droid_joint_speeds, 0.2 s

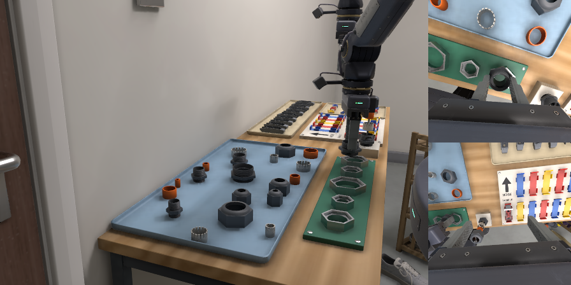R joints 4 3 -16 95 -19 75 -16, 372 -404 1055, 1 0 -100, 0 -100 0, 110. L joints -60 55 -5 90 -9 52 76, 316 -177 891, 1 0 -100, 23 -97 0, 39. Torso joints 490. Base. Camera 240 806 1164, 39 -88 -28, -91 -41 -1

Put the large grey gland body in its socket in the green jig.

[0.00, 0.00, 0.00, 0.00, 0.00, 0.00, 0.00, 0.00, -0.06, 0.09, 0.03, -0.09, 0.06, 0.03, 0.11, 0.72, 0.000, 0.000, 0.000, 0.00]
